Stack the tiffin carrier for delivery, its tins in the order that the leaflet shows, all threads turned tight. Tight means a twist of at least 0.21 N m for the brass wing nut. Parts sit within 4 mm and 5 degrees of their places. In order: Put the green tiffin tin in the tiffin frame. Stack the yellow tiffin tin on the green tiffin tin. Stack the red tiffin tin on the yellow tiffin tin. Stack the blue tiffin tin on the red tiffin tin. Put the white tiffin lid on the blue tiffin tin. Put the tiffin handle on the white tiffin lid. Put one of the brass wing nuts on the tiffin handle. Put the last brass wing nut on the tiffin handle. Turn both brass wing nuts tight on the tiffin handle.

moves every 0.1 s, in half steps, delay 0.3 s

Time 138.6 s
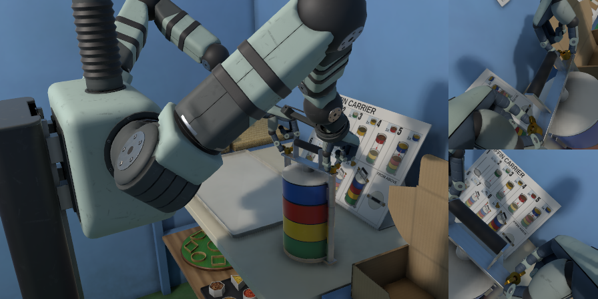C521 R553603475487597520587502549009t512524604i513554605m505537562r492534556e529515397 L532603507512597481402515514008t513475604i513446605m506464563r492466556e451518545

R498498500482614526500 L498498500516614476500
R498496500484618524500t502502500i500500501 L500496498516616476500
R498494498485612522500 L501492494515612478500t498500500
R496486499495540509500e478506539 L499486494505540493500
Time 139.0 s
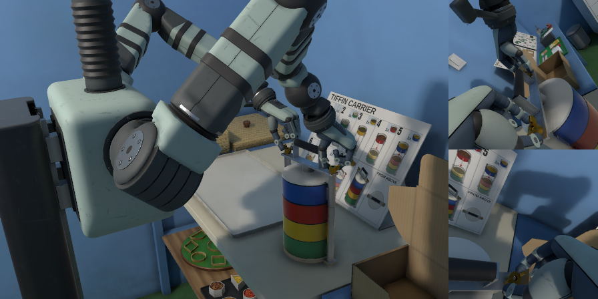C521 R554603476487597520595518475009t513524605i513554605m505537562r492534556e521512419 L532603508513597481443523579008t513475604i512445605m506464563r492466556e455525548

R496482497507448491500e490466460 L499480496494448511500i500502500e459492518
R495478493515398480500t502502499 L493478495487396520500t498500500
R491480495516386476500t500501499 L493480493486386524500i500499500
R496488497516384476500t498499500 L499488496484384524500t501501501i500499500
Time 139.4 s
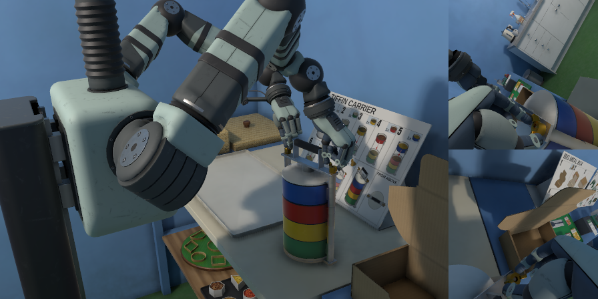C521 R554601476487597520584521450009t514524605i513554606m505537562r492534556e517512426 L533601508512597480467523591008t512475604i513446605m506464563r492466556e458525547

R504494499515386478500 L504494499484388524500
R506498499515392480500 L504498501487394522500e504456462
R502500498515400480500 L502498498489398521500t501500500
R500500498515408480500 L498496498489406519500e541448427
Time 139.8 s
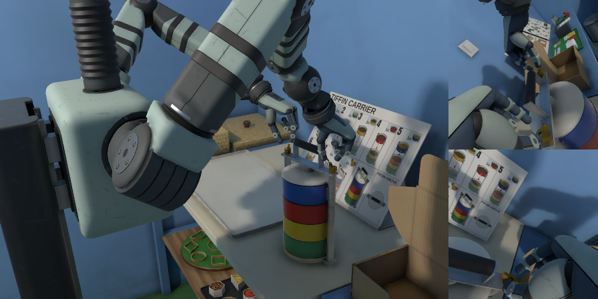C521 R553598476487597519594506533008t513525605i513554606m505537562r492534556e522508403 L532598507512597480407518532009t512476605i513446605m506464563r492466556e448519547

R501498496513424484500 L496496497490424515500
R498498498510434487500 L496498497492436513500
R498498502508440487500 L496500499492440513500
R500500500508442487500 L498500502492440511500
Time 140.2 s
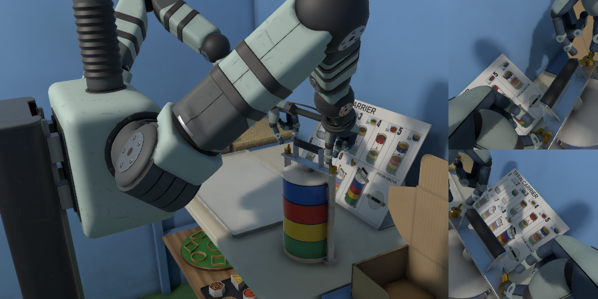C521 R553598475487597520553490584009t513524605i513554606m505537562r492534556e530517386 L532597508512597481406505466009t512476605i513446605m506464563r492466556e454508533

R500500500508442487500 L498498500492440511500
R500498500508442489500 L498498498492442513500
R498500500508442489500 L498498498492442513500
R498500500508442487500 L498500500492442511500
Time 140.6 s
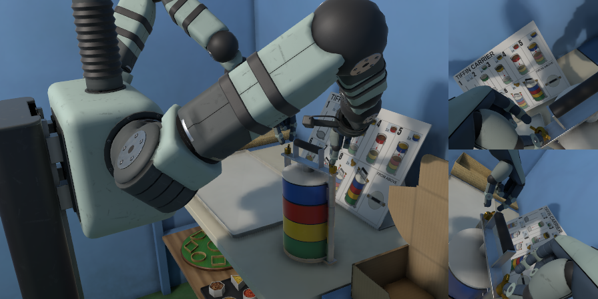C521 R554598476487597520511482598009t513524605i513554606m505537562r492534556e534522384 L532597508512597481430495428009t512476605i513446605m506464563r492466555e462503519

R496500501508442487500 L498500500492440511500
R496498501508444489500 L496500499492442513500
R496498501508442489500 L496500499492442513500
R498498502508442487500 L498500500492442511500
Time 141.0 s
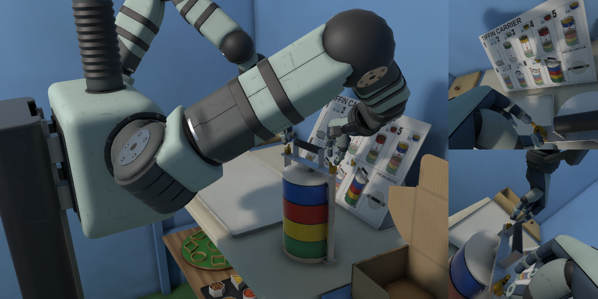C521 R554598476487597520467477592009t513524605i513554606m505537562r492534556e537526389 L532597508512597481468486406009t512476605i513446605m506464563r492466556e469504509

R498502502508442487500 L498502500492442511500
R496502501508444489500 L496502501492444513500
R496502501508444489500 L496502501492444513500
R496508499506452489500 L498508500495452509500
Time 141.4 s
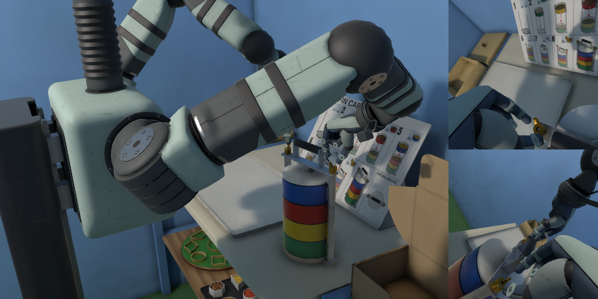C521 R554598476487597520430477567009t513524605i513554606m505537562r492534556e539531398 L532597507512597480513479403009t512476605i513446605m506464563r492466556e476508503

R496522499503474494500 L498520500497474506500
R496526499500492498500 L496524501
R496514499 L496516499500500500500
hold
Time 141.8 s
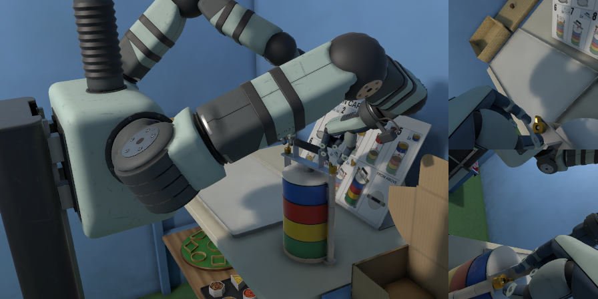C521 R554601476487597520410480540009t513524605i513554606m505537562r492534556e541535405 L532600507512597480545477414009t512476605i513446605m506464563r492466556e482513501

hold
hold
R496502499494548511500 L495502503506548489500
R496504499487592520500e497476423 L495504503511592479500
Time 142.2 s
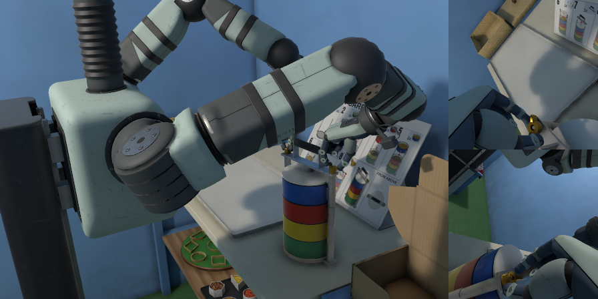C521 R553603476487597520410480539009t513524605i513554606m505537562r492534556e541536406 L532602507512597480545477414009t512476605i513446605m506464563r492466556e483514501

R495498495487592518500 L492498499511590479500
R494496497490572513500 L492496497510570485500
R498498500492562513500 L498498502508560487500
R500500502492558513500 L499500504508558487500
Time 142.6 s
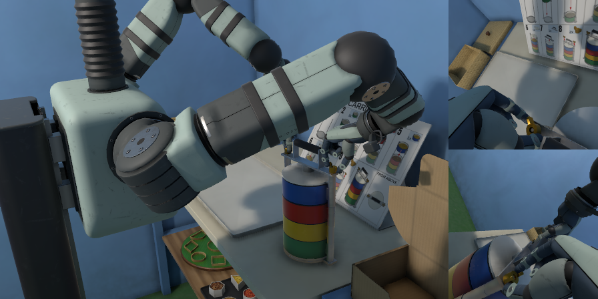C521 R553604476486597520442476578009t512524605i513554606m505537562r492534556e540532394 L532602507512597480497481402009t514476605i513445605m506464563r492466556e475508506

R498500502492556513500t503501499 L497500504508558487500t497499499
R496498499492558511500 L498498502508558487500e475500549
R496498499492558511500 L498500502508558487500i500501500
R496498501492558511500t503501500i500500499 L498500502508558487500
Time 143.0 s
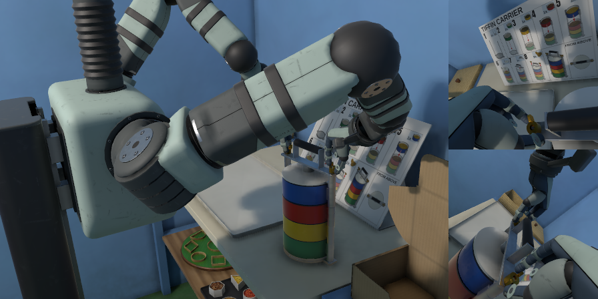C521 R554604475486597520483478596009t511524605i513554606m505537562r492534556e538528387 L532602508512597481453489413010t514477605i513445605m506464563r492466556e469505511

R496498501492558513500 L498498502508558489500t498499500
R496498501492556513500 L498498502508558489500
R498498502492556511500i499500500 L496500501506558487500
R496498501490560513500t503502500 L496500501508562487500
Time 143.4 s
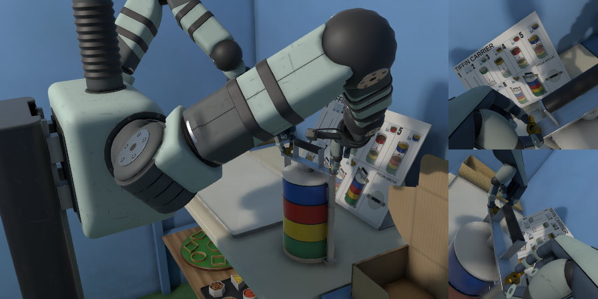C521 R553604475486597520528484595009t512524604i513554605m505537562r492534556e535524384 L532603507512598481420498441009t513476604i513445606m506464563r492466556e463506523

R496498501489574517500 L498500502510574485500i500501499e463530559
R496498501487588518500 L498498502511590481500t498499500e465536557
R496498499485598520500 L498496502513600478500
R498498502485604520500i500499500 L498498502514604476500
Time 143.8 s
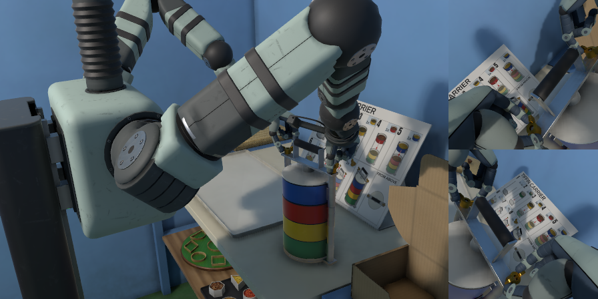C521 R553604475486597520569495572009t513524604i513555605m505537562r492534556e531517390 L532603507511598481402508485009t512476604i512445606m506464563r492466556e455512537

R498500500485608522500 L498500500514608476500
R500500498484614524500i500498500e470510609 L500500498516614476500
R500498498484618524500 L501498496516618476500
R498494498484618526500t501501500 L501494496516618476500t499500500
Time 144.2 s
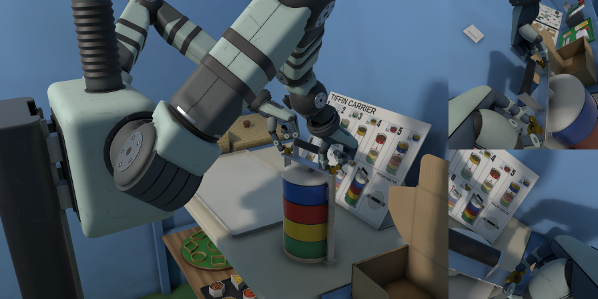C521 R553603475487597520599513505009t513525604i513555605m505537562r492534556e521510412 L532603507513597480421522557008t512475605i513445605m506464563r492466556e452521547

R496488497489574517500 L499488496510574485500i500502500
R496482497502484498500t501502500 L499482496499484504500
R495480495513412482500 L495476493489412519500
R493480493516388476500i500500499 L491478493484386524500
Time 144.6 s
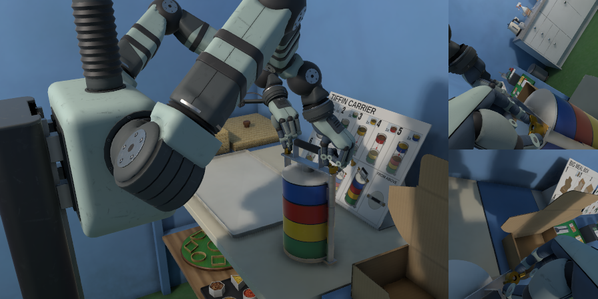C521 R554603476487597520573523436009t512524605i513554605m505537562r492534556e517515430 L533602508513597479485522596008t512475605i513445605m506464563r492466556e464525544

R495484495516384476500t499500500i500501500e530486391 L495484495484384524500t501500499i500499500e443472504
R500492500515386478500t499499500 L502492500486386524500t501500500e466466485
R506498501515390478500 L506496501486390524500
R504498499515394478500 L504498499487394522500e512460457
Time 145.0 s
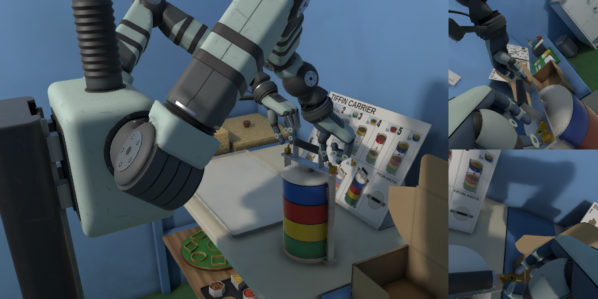C521 R553599475487597520599512504007t514525605i513553605m505537562r492534556e520508411 L531598507513597480421522558007t511475604i513447605m506464563r492466555e450519546

R501498496515400480500 L498500498487400520500e530476462
R498498498513416484500 L496498497489416517500e541478454
R500498500512432486500 L496496497492432513500
R500500500510440487500 L498498500492440513500
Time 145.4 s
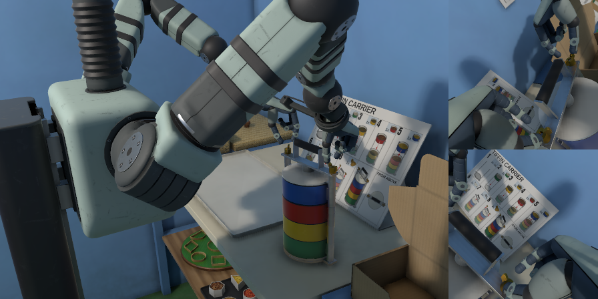C521 R553598475486597519568495573009t513524605i513554605m505537562r492534556e529515389 L532598508512597481402508483008t512475605i513446605m506464563r492466556e451511539

R500500500508442487500 L498500500492440513500
R498500500508442489500 L498500498492440511500
R498500500508442489500 L498498498492442511500
R498498500508442487500 L498498500492442513500
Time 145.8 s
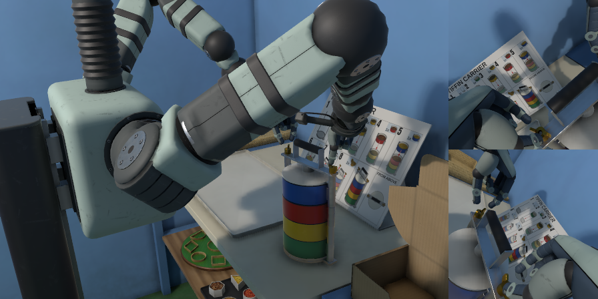C521 R553598476487597520525484595009t513524605i513554605m505537562r492534556e533522383 L532598508512597481421498439008t512475605i513446605m506464563r492466556e459505525

R498498500508442487500 L496500501492442513500
R498500500508442487500 L496500499492442511500
R498500502508442489500 L498500500492442511500
R496498501508442489500 L498498500492442513500
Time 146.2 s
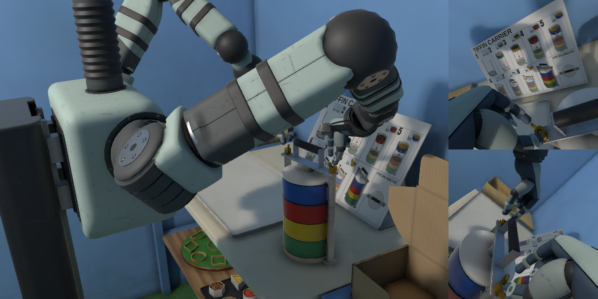C521 R554598475487597520481478596009t513524605i513554605m505537562r492534556e536526386 L532597508512597481455488412008t512475605i513446605m506464563r492466556e466504513

R496498501508442487500 L498500500492442513500
R496502499508444487500 L496500499492442511500
R496502501508444489500 L496502499492444511500
R496502501508442489500 L498502500492442513500
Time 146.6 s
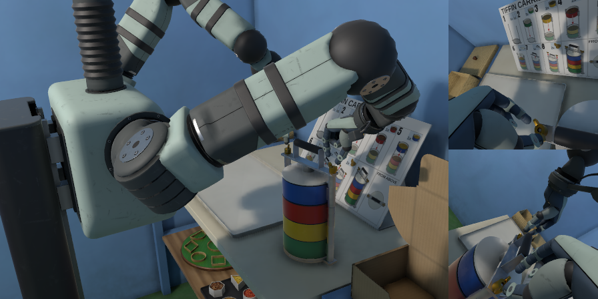C521 R554598476487597520440476577009t513524605i513554605m505537562r492534556e539530394 L532597507512597481498481402008t512475605i513446605m506464563r492466556e473507506

R496504501506446489500 L498506500492446511500
R498518500503468492500 L498518500495468507500
R496526499501488496500 L496526501
R494518499 L496518501500498500500
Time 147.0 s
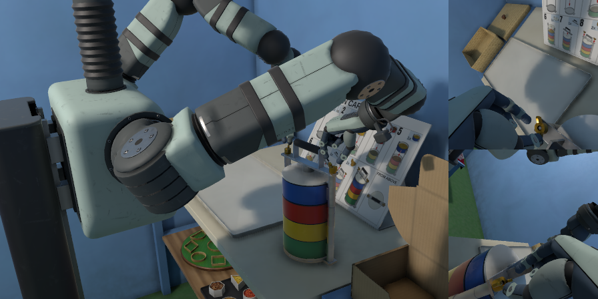C521 R553599476486597520413479544009t513524605i513554605m505537562r492534556e541534404 L532598507512597480541477412008t512475605i513446605m506464563r492466556e480512502

R494506499 L494506499
hold
hold
R498500500497526506500 L500500502503526494500
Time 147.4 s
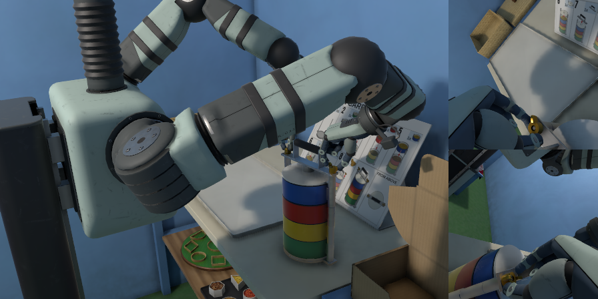C521 R553603476487597520410480539009t513524605i513554605m505537562r492534556e541536406 L532602507512597480546477414008t512475605i513446605m506464563r492466556e483515503

R498500500494550511500 L500502502507550491500
R498500500492558513500 L496500497508558487500
R496500499492558511500 L494500497508558487500
R496498499492558511500e497490453 L496500501508558487500
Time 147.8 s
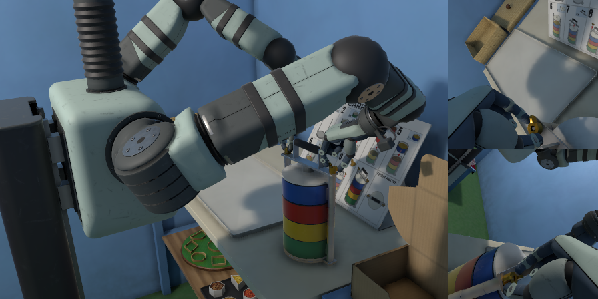C521 R554604476486597520419478555009t513524605i513554605m505537562r492534556e541535401 L532602508511597480529478407008t512475605i513446605m506464563r492466556e480512504

R498498500492558513500 L498500502508558489500
R498500500492558513500 L498500502508558489500
R498498500492558511500i500499500 L498500502508558487500
R498498500492558511500 L496498501506558487500
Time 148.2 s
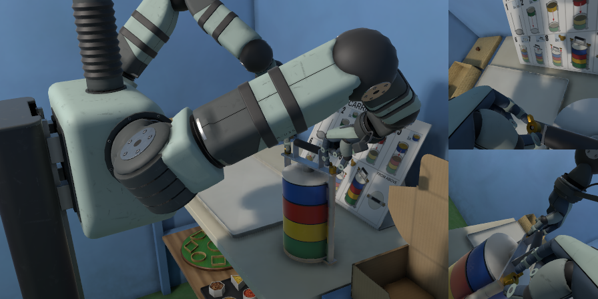C521 R553604475486597520452476585009t512524605i513555605m505537562r492534556e540532391 L532602507512597481484483403009t514476605i513445605m506464563r492466556e474508507

R498498502492558511500t502501500 L496498501506558487500t498500499i500501500
R498498502492556511500 L498500502508558487500
R496500499492556513500 L498500502508558487500
R496500499492558513500t502501499 L498498502508556487500
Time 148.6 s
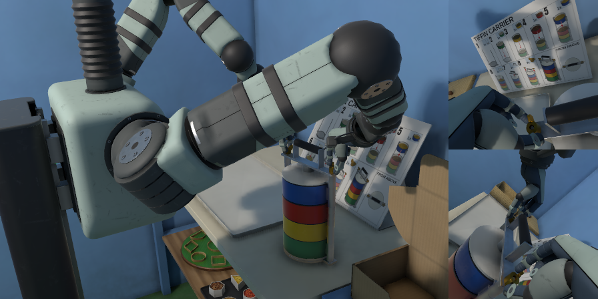C521 R554604475486597520495479598009t512524605i513555606m505537562r492534556e537528385 L532603507512597481443491418009t514476605i513445605m506464563r492466556e468506515

R496498499492558511500 L498498502508558487500t497500500
R496498501492558511500i499499499 L498500502508558489500
R496498501492558513500t502501500e488478527 L498500502508558489500i500502500
R498498502492558513500 L498500502508558487500
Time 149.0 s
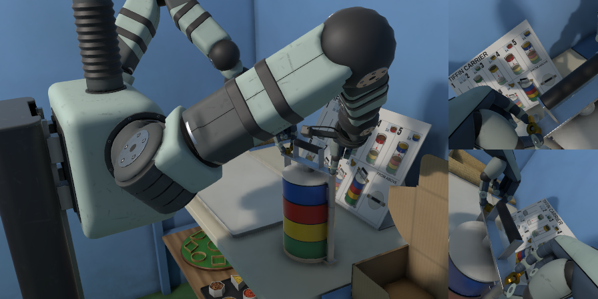C521 R554604475486597520538486591009t512524604i513555606m505537562r492534556e534523384 L532603507512598481413501450009t513476604i513445605m506464563r492466556e461507527

R498500500492558513500 L498498500508560487500
R496500499490558513500 L498500500508560489500
R496498499490562513500 L498500502508562487500t499499501
R498498500489578517500 L498500500511578483500
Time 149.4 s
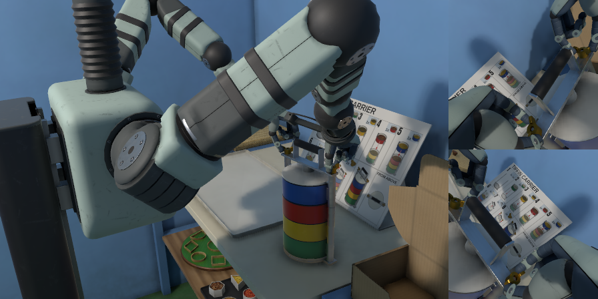C521 R554604475486597521574496567009t512524604i513554605m505537562r492534556e531517391 L533603507512598481401511491009t512477604i513446606m506464563r492466556e453514541

R498498500487596520500t502501500 L498500500513598480500t499498500
R498500500485608522500i499499500 L498500500513610478500i500501500
R500500498484614524500e474516607 L498500500514614476500
R501496496484618526500 L501496496516618476500
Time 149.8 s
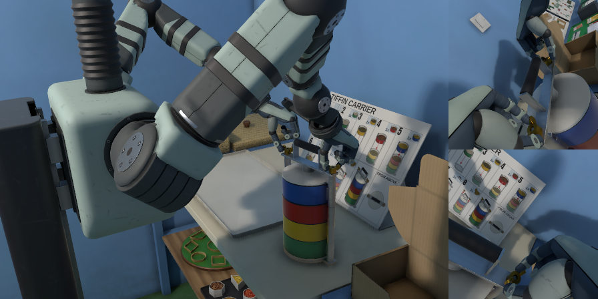C521 R553604475486597520598510517009t513524604i513554605m505537562r492534556e524511408 L532603507512597481414520548009t512476605i513446606m506464563r492466556e450523549

R499492496484612524500t502502500 L501492494515612478500
R496488497495540509500 L499486494505540491500e524508491
R496482497508448489500i500500501 L499480496494448511500t499499500i500502499e457494520
R495478493515396478500 L493476493487396522500i500500499e427482526
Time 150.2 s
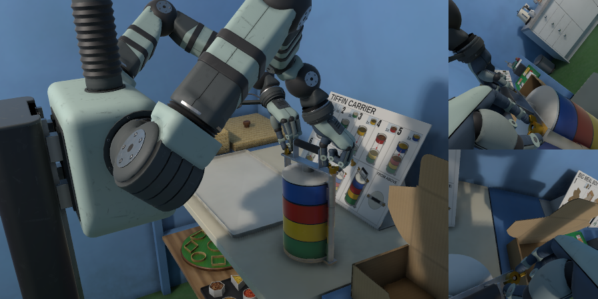C521 R554603475487597520574523437009t513524605i513554605m505537562r492534556e518516429 L533602508512597480483522596008t512476605i512445606m506464563r492466556e463527546

R493480493518384476500t501501500 L493478493486384524500i500499500e433476514
R499488496518386476500t499499500i500500499 L499486496486384524500t501501500
R504494499515388478500t498499500i500500499 L504494499487388522500
R506498501515394478500 L504498501487394522500
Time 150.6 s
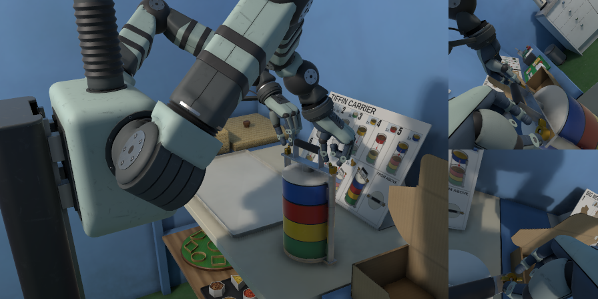C521 R553599475487597520598515491007t514526604i513554606m505537562r492534556e520509414 L532599507512597480430522568007t512475605i513447605m506464563r492466556e451523549

R504500499515402480500e548550398 L500498500487402520500e524454449
R501500496515410482500 L498498498489410517500
R498498498513424484500 L498496498490424515500
R498498498510436485500 L498496498492434513500
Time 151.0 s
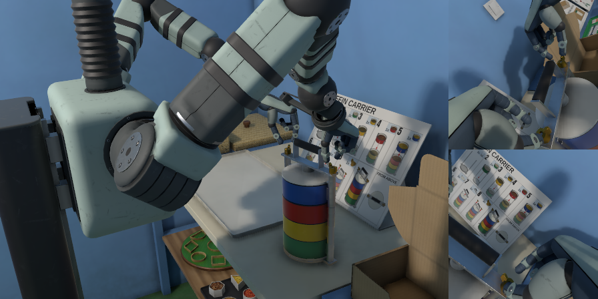C521 R553599476486597519577498564008t513525604i513554605m505537562r492534556e528514391 L532598508511597481401510496008t512476605i513446605m506464563r492466556e450514542

R500498500508440487500 L496498499492440513500
R500500500508442489500 L498500500492440511500
R498500502508442489500 L498500500492440511500
R498500500508442487500 L498500498492442513500
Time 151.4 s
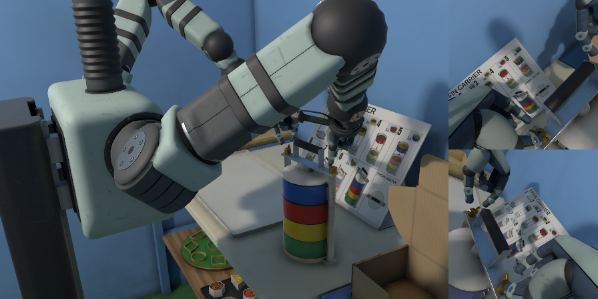C521 R553598475487597520534486593008t513525604i513554605m505537562r492534556e533522382 L532598508512598481415500447008t512476605i513446605m506464563r492466556e458506527

R498500500508442487500 L496498499492442513500
R498500500508442489500 L496498499492442511500
R498498502508442489500 L496500499492442511500
R498498502508444487500 L498500500492442513500
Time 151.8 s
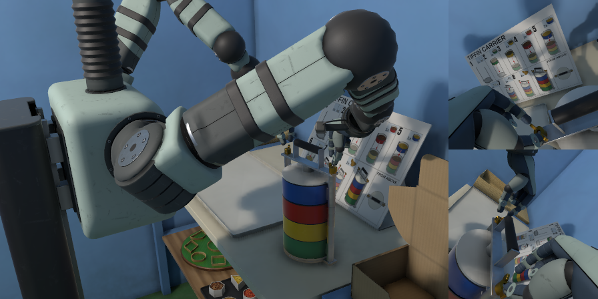C521 R554599475487597520490479597008t513525604i513554605m505537562r492534556e536526384 L532597507512597481447490416008t512476605i513446605m506464563r492466556e465503514

R496500501508444487500 L498500500492442513500
R496500499508442489500 L498500500492442511500
R496500499508442489500 L496500499492442511500
R496502501508442487500 L496502501492444513500
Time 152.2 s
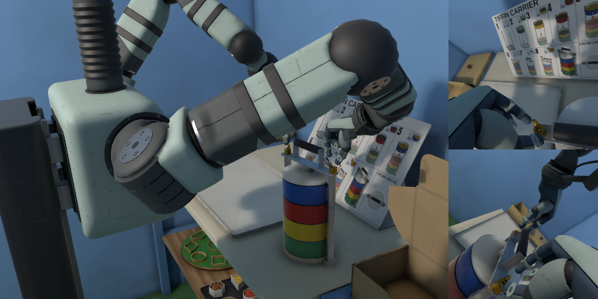C521 R554598476487597520449476582008t513525604i513554605m505537562r492534556e539529391 L532597507512597480489482402008t512476605i513446605m506464563r492466556e472506506

R496504501508444487500 L498502502492444513500
R496508501506450489500 L498508500494450511500
R496520499503472494500 L496520499497470506500
R496526499500492498500 L496526501
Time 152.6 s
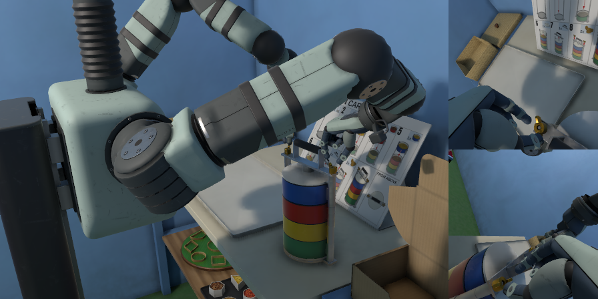C521 R554599476487597520417478551008t513525604i513554605m505537562r492534556e540534401 L532598507512597480533477408008t512476605i513446605m506464563r492466556e479511502

R496514499 L496516499
R496502499500500500500 L496504499
hold
hold
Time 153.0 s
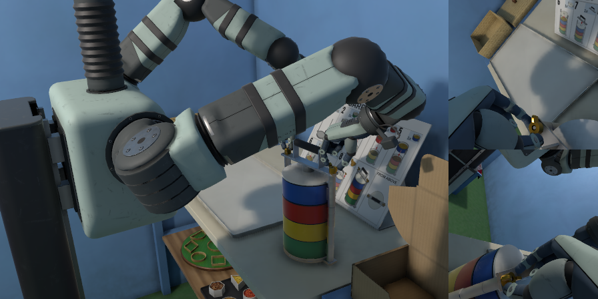C521 R553603476487597520410480540008t513525604i513554605m505537562r492534556e541536405 L532602507512597480545477414008t512476605i513446606m506464563r492466556e483514502

R498502502495540507500t500502500i500498500 L498504502505540493500t500498500i500502500
R498504502487580516500t500504499 L498506502508578485500t501494499i501506499m500500499r500500499e470474528
R496500497487594520500t501508498i501493498m500500498r500500498e495480422 L494502499511592479500t501489497i502510497m500500497r500500497
R496498497487596518500t501508498i501492498m500500497 L494500499511592479500t500499500i500501500m500499500r500500501
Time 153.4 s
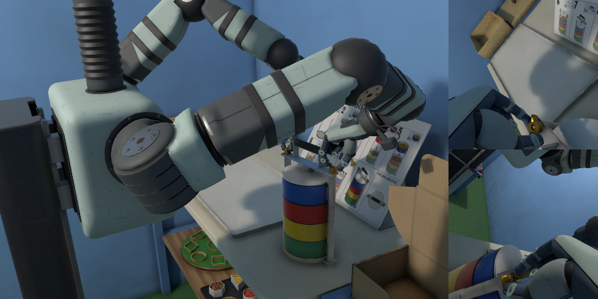C521 R554604476487597520416478549008t513525605i513554605m505537562r492534556e541535403 L532603507511597480535478409008t512476605i513446606m506464563r492466556e481513502

R498500500487596518500t501506498i501494498r500500497 L496500501513592480500r500500501
R498500502487596520500t502507498i501495498m500500497 L498500502511594479500t498501500m500500501
R498500502487594520500t502505499i501496499r500500498 L498502502511594479500t497500500
R498500502487594518500t502504499m500500497r500500498e484476487 L497502504511592479500
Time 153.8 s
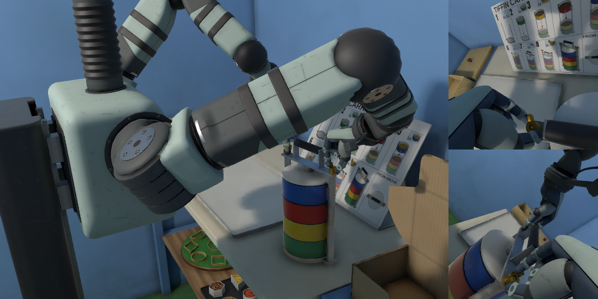C521 R554604475487597519472478593005t511527604i513552605m506537560r492534554e539530388 L532603507511597481466486407006t514473605i513447606m506463562r492466555e472507510

R498500502487594518500t503505499r500500498 L498500502511592479500i500503499
R496502501487592518500t503507498i500494498m500500497r500500498 L498498502513590482500e443546611
R496502501487592518500t503508498i500493498r500500498 L498498502513590480500
R496500501487594520500m500500498r500500498 L498498502511594479500
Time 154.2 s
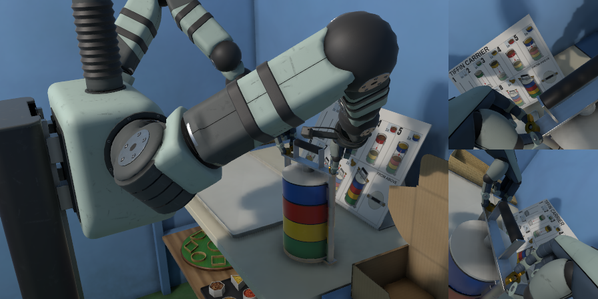C521 R554604475486597520543488590005t511527604i514552605m506537557r492534551e535524384 L532604507511597480413500451006t513474605i513446606m506463562r492466555e461508528

R496500499487594520500t503508498i501493498m500500498r500501498 L498496502513594480500i500503499
R496500499487596520500m500501498 L498496500513596480500
R498498500487596520500 L500496498513596480500
R498498500487596520500e471504599 L500496498513594480500i501504499
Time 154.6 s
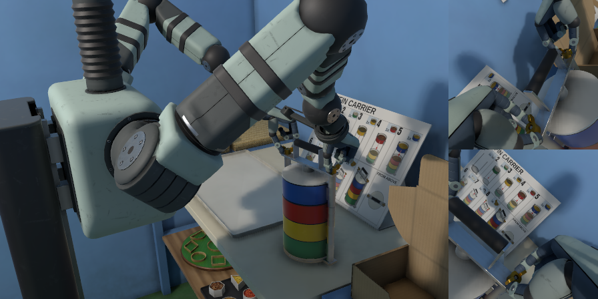C521 R554604475486597520591504542004t511528604i513551605m506537554r492534549e528514400 L532604507512597481403515517006t513474605i513447606m506463562r492466555e450520547

R496498499487596520500t504509497r500501499 L498496498513594480500
R496498497487598522500 L498498498513596482500t497498499
R496498499487598522500 L498498498513596482500
R496498499487592520500e475538585 L499498496511590481500i500504499
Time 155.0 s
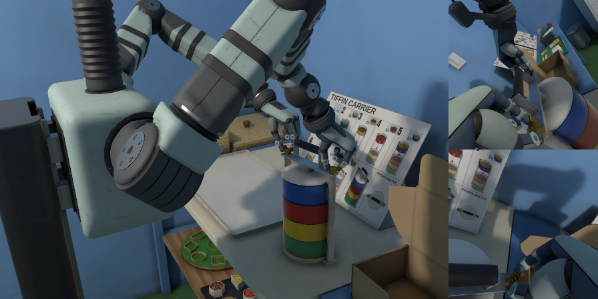C521 R554604475488597520594518472005t511527604i514551604m506538553r492535548e521513420 L533603507513597480439523576007t513475605i513447605m506463562r492466555e454526550

R494498499492560513500 L499498496508558487500
Rt504508498i500495499r500501500
Ri500493498 L496498497502504500500t497497499
R496498499t505508498 Li501504499
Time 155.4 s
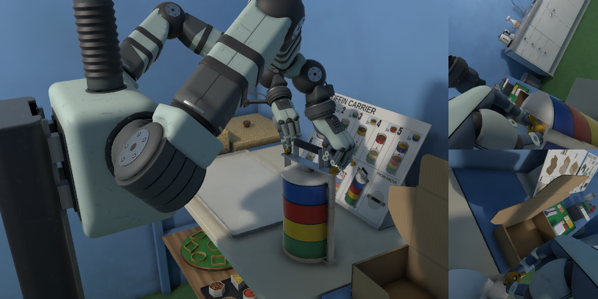C521 R554604475488597520558523422004t511528604i514551605m506538553r492536547e517519435 L533603507513597479496521598007t513475605i513447605m506463562r492466555e465528545

Rt504508498
Ri501492498 Lt497497499
hold
L497498495t497496499
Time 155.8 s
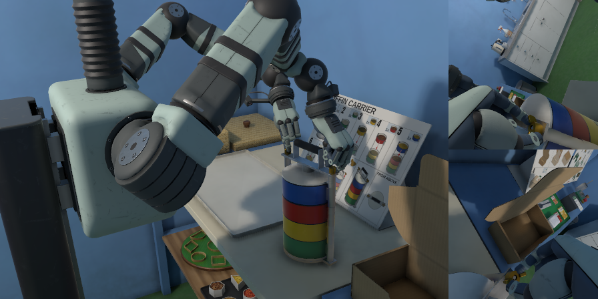C521 R554604475488597520557523421004t512529604i513552605m506538553r492537547e517520435 L533603507512597480498521598006t513474604i513448605m506463562r492466555e466528544

hold
Rt503506499i501493498 Li500504499
Rt503505499i501494498
Rt503504499
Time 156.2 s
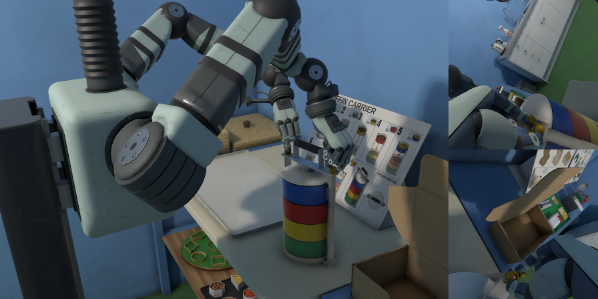C521 R553603476488597520557523421003t512529604i513552605m506538553r492537547e517520435 L533603507512597480498521598006t512475605i513448605m506463562r492466555e466528544

Rt503503499i500496499m500499501r500499501 Lt497495499
R496500497502492500500t502501500i500498500m500500501 L499498496498492500500t497497499i500501499
R496498497505476497500t500501500i500499500m500501500r500501500 L499496496495476503500t498498499
R499494496508448489500t500499500i501500500m500501499r500501499 L498490498495450509500
R499486496513416482500i500500499 L499482496489418517500i500499500
R499480496515394478500t500498500i500501500 L499478496487396522500e429486526
